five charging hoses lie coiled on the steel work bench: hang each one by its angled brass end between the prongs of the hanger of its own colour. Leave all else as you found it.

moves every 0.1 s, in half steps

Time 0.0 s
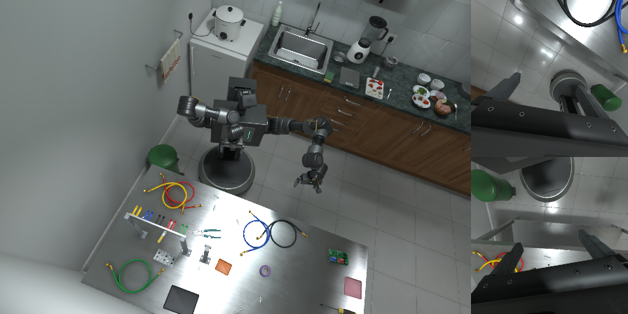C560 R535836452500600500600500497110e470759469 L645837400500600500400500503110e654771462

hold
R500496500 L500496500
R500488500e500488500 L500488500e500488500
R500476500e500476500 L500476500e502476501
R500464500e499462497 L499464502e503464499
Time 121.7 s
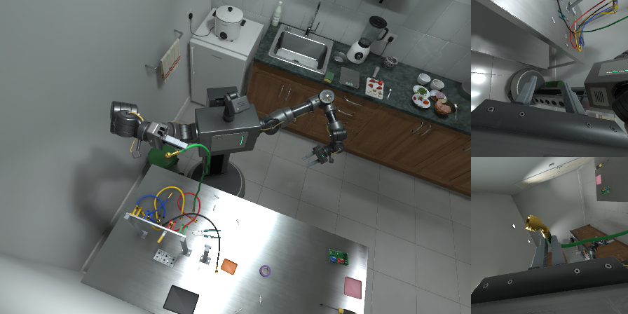C560 R482690364594512467492599513009e404740423 L653840443422556471437435543050e673777522

R516604435512516533500
R517604438512516533500
R516604439512516533500e530484486
R517606442511514535500e536484475
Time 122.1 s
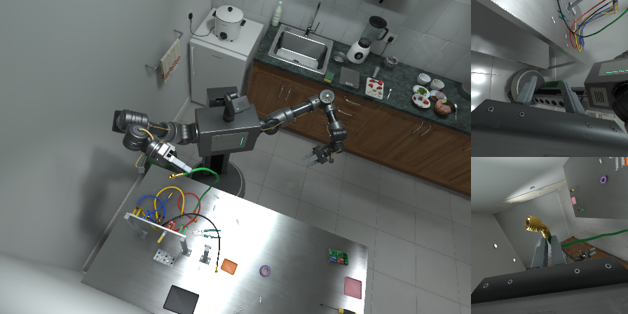C560 R485710351585535460473593523009e408737422 L653840443422556471437435543050e673777522

R520606444510514537500e542482474
R521608447512514538500e546482474
R522606453512514538500e552482473
R523606458511512540500
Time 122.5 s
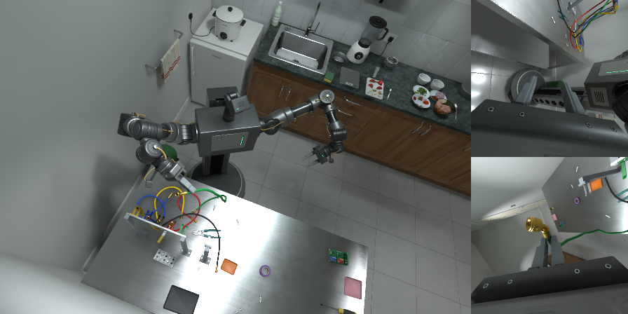C560 R489731341570557457454582533008e417734416 L653840443422556471437435543050e673777522

R524606465510510541500
R527604475509510543500
R532600487508508545500
R534596498507506546500
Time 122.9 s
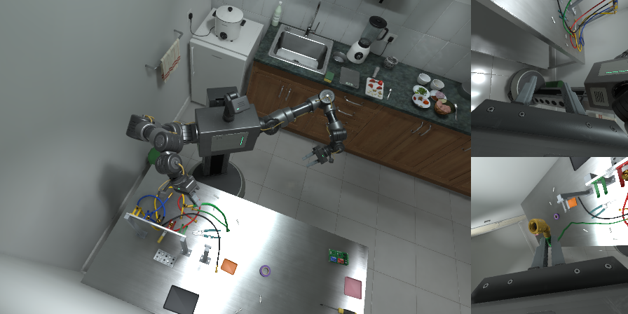C560 R494751336548576457435564541008e429730412 L653840443422556471437435543050e673777522

R535594508506504548500
R530592512503504549500
R523588512502504550500
R514586511499506551500e590480499
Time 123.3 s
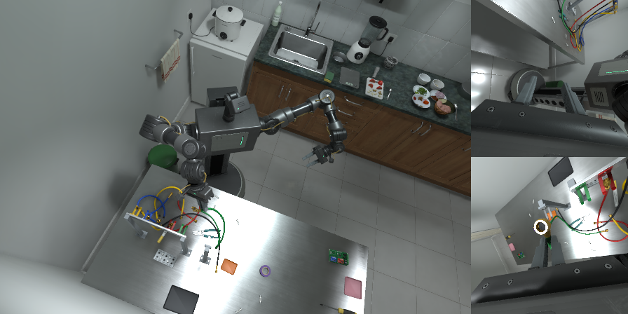C560 R500769337520589458420539545008e444726410 L653840443422556471437435543050e673777522

R503580507496508552500e591484502
R488576504494508552500e589486508
R472572499488510551500e577492505
R459570498481510547500
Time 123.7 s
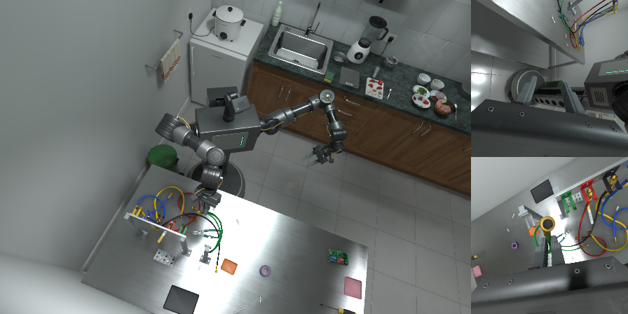C560 R499784338487588455413512549008e460724410 L653840443422556471437435543050e673777522

R452574499473508540500
R449580499469506535500
R452586499464502527500
R456588499462498524500e534520472
